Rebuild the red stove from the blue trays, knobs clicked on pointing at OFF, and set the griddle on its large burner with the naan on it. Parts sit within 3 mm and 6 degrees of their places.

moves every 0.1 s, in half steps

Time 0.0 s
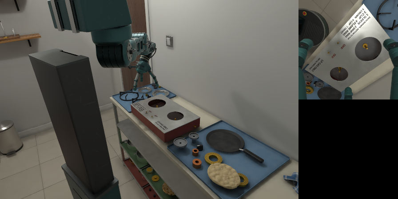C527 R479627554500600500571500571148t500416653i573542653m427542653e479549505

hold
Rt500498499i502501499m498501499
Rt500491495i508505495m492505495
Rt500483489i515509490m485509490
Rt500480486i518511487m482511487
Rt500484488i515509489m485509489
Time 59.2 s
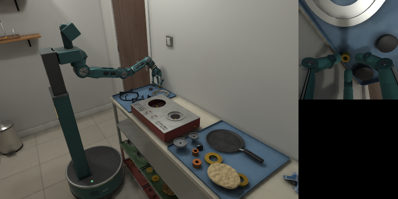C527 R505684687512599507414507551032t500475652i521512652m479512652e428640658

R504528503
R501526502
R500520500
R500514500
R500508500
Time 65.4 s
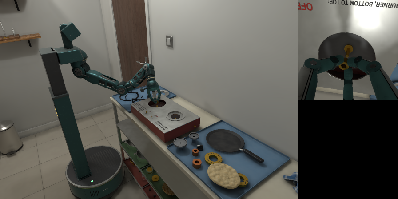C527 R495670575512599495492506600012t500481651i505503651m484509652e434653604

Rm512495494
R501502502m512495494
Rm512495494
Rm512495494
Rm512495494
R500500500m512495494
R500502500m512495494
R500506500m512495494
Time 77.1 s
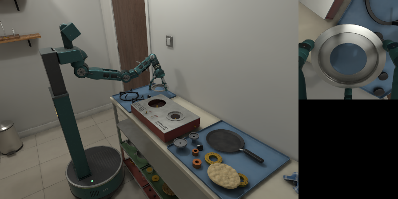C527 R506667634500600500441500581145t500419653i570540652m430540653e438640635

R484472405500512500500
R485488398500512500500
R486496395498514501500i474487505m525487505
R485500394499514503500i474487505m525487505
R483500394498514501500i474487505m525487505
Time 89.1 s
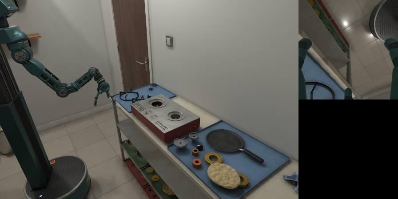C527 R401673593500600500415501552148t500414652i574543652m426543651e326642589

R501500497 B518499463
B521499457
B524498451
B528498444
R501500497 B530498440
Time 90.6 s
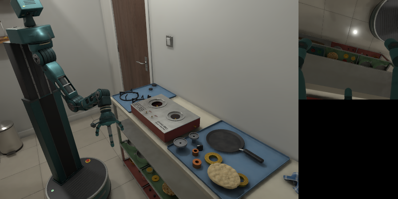C527 R426673479500600500476500597148t500414652i574543652m426543651e369642531

B540496419
B539496422
B537497425
B536497429
R500500500 B533497434
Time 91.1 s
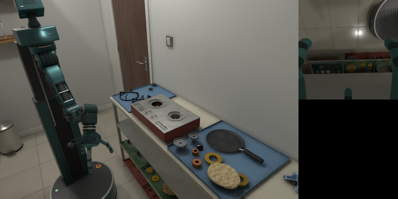C527 R412673437500600500505500600148t500414652i574543652m426543651e373642502

B531497439
B528498445
B525498452
B522498458
R501498502500500500500 B519498465
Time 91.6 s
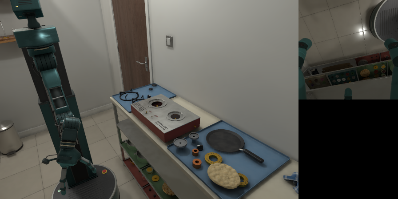C527 R396673411500600500524500597148t500414652i574543652m426543651e370642482

B515499473
B511499480
B507499485
R502498504 B503499491
B503499498
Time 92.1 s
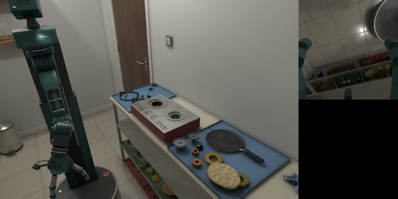C527 R392673404500600500530500596148t500414652i574543652m426543651e368642475

B509499507
B519499518
B529500532
R504506494 B538501547
B546502557
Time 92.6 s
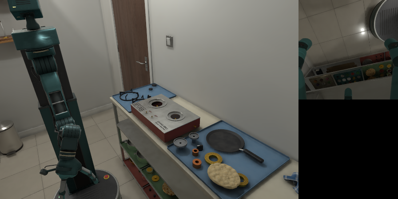C527 R406673396500600500523500597148t500414652i574543652m426543651e376642466

R504502500 B553503564
B559504569
R504500500 B564505574
B568506576
B571507577
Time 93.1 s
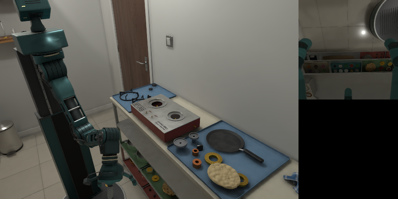C527 R453673387500600500499500600148t500414652i574543652m426543651e406642449

R503502501500498500500 B572507576
B571507573
B569507569
B566506564
B562506558
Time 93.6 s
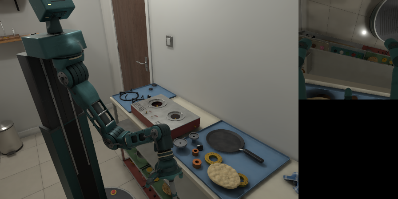C527 R506674390500600500472500596148t500414652i574543652m426543651e444642437

R498498501 B556505552
B549504545
B542504536
B533503529
R496498500 B523503519
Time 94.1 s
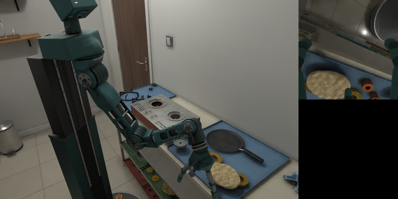C527 R537674398500600500457500590148t500414652i574543652m426543651e471642435

R495498498500502500500 B513502508
hold
B501502500
B501502503
B503502506
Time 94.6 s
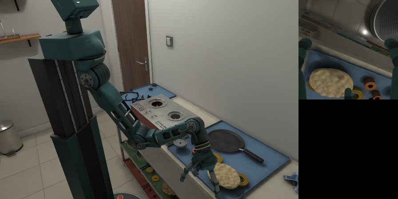C527 R539673398500600500457500590148t500414652i574543652m426543651e475642434

B504502505
B504502505
B505502504
B506502505
B507502505
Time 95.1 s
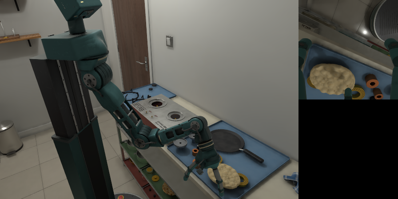C527 R543673400500600500455500589148t500414652i574543652m426543651e477642435

B508502505
B509502507
B509502506
B510502506
B510502507
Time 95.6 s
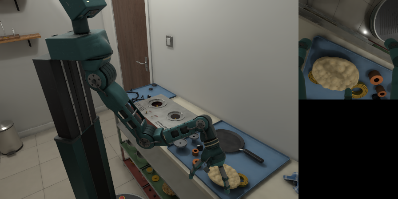C527 R549673403500600500452500588148t500414652i574543652m426543651e482642435

B511502507
B511502507
B512502507
B512502507
B512502506
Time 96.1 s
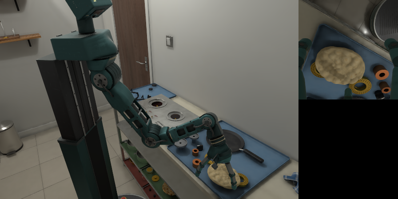C527 R557673407500600500448500586148t500414652i574543652m426543651e488642436

B511502506
B511502505
B512502506
B512502506
B511502505
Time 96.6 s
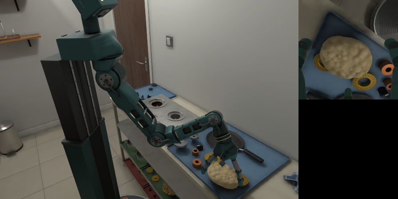C527 R564673410500600500445500584148t500414652i574543652m426543651e495642437

B510502504
B510502505
B509502505
B508502504
B508502504
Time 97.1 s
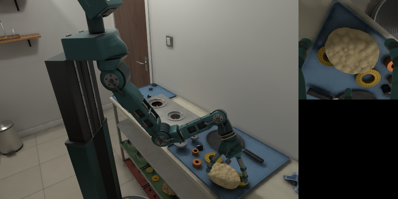C527 R570673412500600500443500582148t500414652i574543652m426543651e499642437

B507502504
B506502503
B505502502
B504502503
B503502503
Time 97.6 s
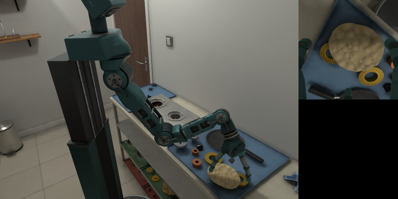C527 R573674413500600500442500581148t500414652i574543652m426543651e503642438

hold
B501502503
hold
hold
hold
B500500500
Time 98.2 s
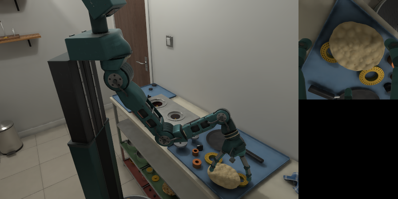C527 R573673414500600500442500581148t500414652i574543652m426543651e503642438

hold
hold
hold
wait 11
R492504497
R484510495
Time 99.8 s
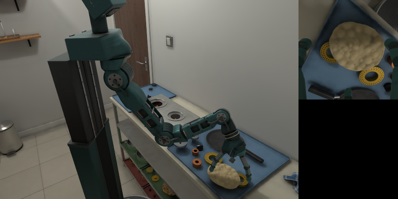C527 R573674414500600500442500581148t500414652i574543652m426543651e503642438

R477522494500502500500
R477530494
R484538495
R492540497
R497534499
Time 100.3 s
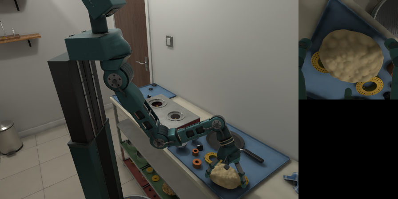C527 R568682412500600500442500582148t500414652i574543652m426543651e497645438

R500522500
R500510500
hold
R500500500
Rt500506500i494497500m503498501
hold
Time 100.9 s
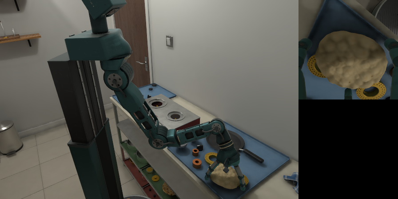C527 R568685412500600500442500582148t500416652i573542652m426543652e496646438

Rt500504500m504498501
Rt500504500i496498500m505497500
Ri495497500m505497500
Rt500504500m504498500
Rt500503500i496497500m504497500
Rt500503500i500500501m501500500
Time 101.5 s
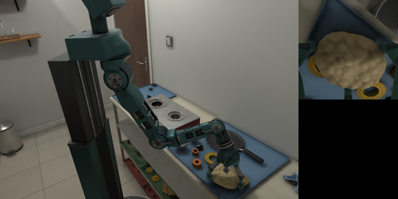C527 R568685412500600500442500582134t500424652i564537652m434538652e496646438

Rt500499501i498499501m502499501
Rt500503502i492495502m507496502
Rt500505502i490494502m509495503
Rt500505501i491495501m508495502
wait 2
R501492502
R503484505
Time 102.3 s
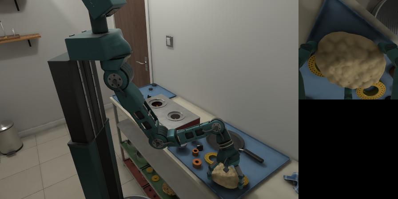C527 R568684412500600500442500582131t500425653i562536653m435537653e496646438

R508476521500494500500
R515474539500488500500
R524478566500480500500
R531486585500476500500
R537492596500472500500
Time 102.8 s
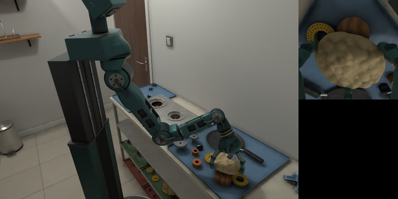C527 R574679428500600500430500572130t500425653i562536653m436537653e499644442

R538494599502472499500
R537496602502472499500
R537496600500472500500
R537496600500474500500
R538496599502474499500
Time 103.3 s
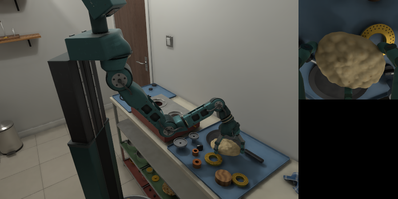C527 R584678455500600500415500552130t500425653i562536653m436537653e506640452

R538500599502476499500
R537508596502476499500
R533520589502478499500
R528530578502482499500i494496501m505496501
R520530557500488500500
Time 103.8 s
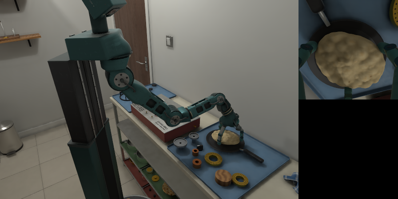C527 R592683478499600500406499534129t500425653i561535653m436537653e513633462

R513522536500492500500i494496502m505496501
R507510514i494496502m505496501
R502504504i494496501m505496501
R500500500501500497500i494495501m504495501
Ri495495501m504495501
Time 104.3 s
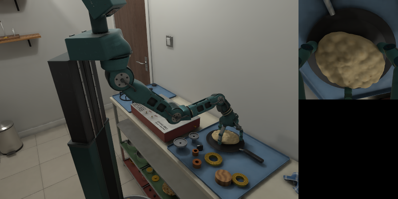C527 R593685481500600500405500532129t500425653i561535653m436537653e515631465

Ri495496501m504495501
Ri495496501m504495501
R499502498i495495501m504495501
R499506498i495495501m504495501
R499510498i495495501m504495501
R500512500i495495501m504495501
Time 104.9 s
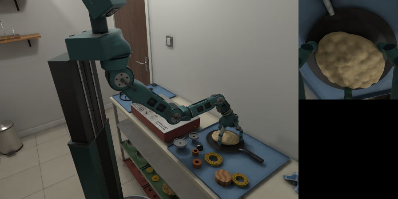C527 R593686481500600500405500532129t500425653i561535653m437537653e514631465

R500514500t500504501i495495501m504495501
R498514501i495495501m504495501
R497512499i496495501m504495501
R500508500i496495501m503495501
Ri496495501m503495501
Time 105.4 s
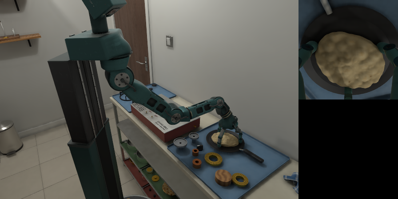C527 R593690481500600500405500532129t500425653i561535653m437537653e514631465

R500500500t500503501i497496501m503496501
Rt500501500i499499500m501499500
Rt500499500i501500500m499500500
Rt500499500i501501500m499501500
Rt500498500i502501500m498501500
Rt500497500i502501500m498501500
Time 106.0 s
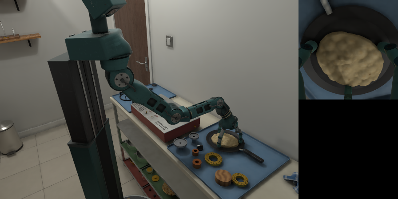C527 R593690481500600500405500532133t500423653i563536653m435538653e514631465

Rt500496500i505503500m497502500
Ri505503500
Rm498501500
Rt500499499
hold
Rt500500499
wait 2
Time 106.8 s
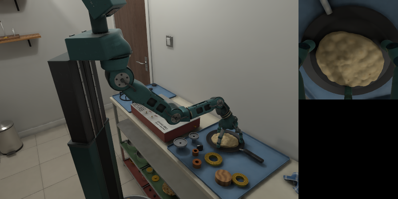C527 R593690481500600500405500532142t500420652i568540653m431540653e514631465

R500492500
R497484499
R486474498
R469470495t500503500i499499499m502499499
R452470493501498502500t500509500i494497499m506496499
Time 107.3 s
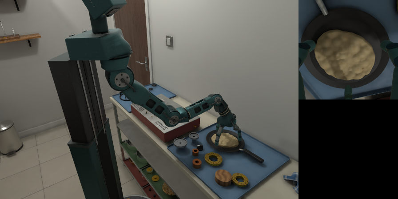C527 R589684480500600500405500532139t500422652i567539653m433539653e511634464

R437474491501496502500t500512500i491495499m510494499
R430476490t500510500i490494500m511494500
R428478489498496501500t500506500i489494500m511494500
R428478489t500504500i489494500m512493500
R428478489499496503500t500505500i490494500
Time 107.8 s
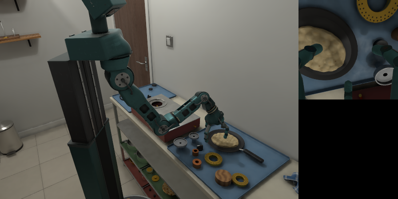C527 R570678477501600500404501529104t500435652i551530652m450529652e498644460

R428478489501496502500t500506500i495497500
R429478488t500508500i496498500
R428480486501496502500t500505500i499500500
R427484487t500500501i494496500m506496500
R425492488498496501500t500499500i499500500m501499500
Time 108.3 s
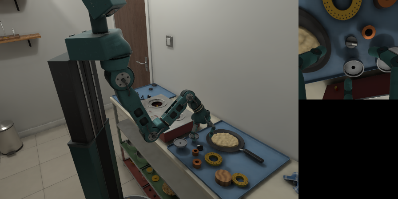C527 R551673474500600501403500526091t500442653i545526652m455526652e484650456

R427496487498494501500t500504499
R427498487499494503500t500500499i501501500
R428498489501494502500t500503500i496498500m504498500
R428500489500494500500i501500500m499500500
R433500491500492500500t500503500
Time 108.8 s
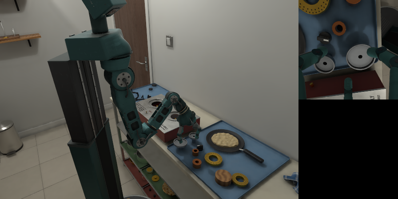C527 R532672471501600500402501520088t500446652i544526652m456526652e469654451

R450500494499494503500
R470500497499496503500
R486500498
hold
hold
hold
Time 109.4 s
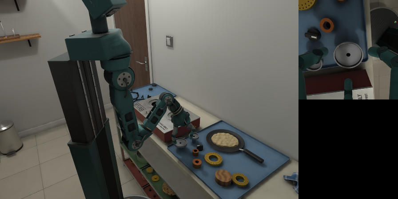C527 R526672470500600500402500517090t500447652i546527652m454526652e463655448

R513498496500502500500
R531496491500508500500
R558492482500514500500
R579488474500518500500
R592486470500520500500
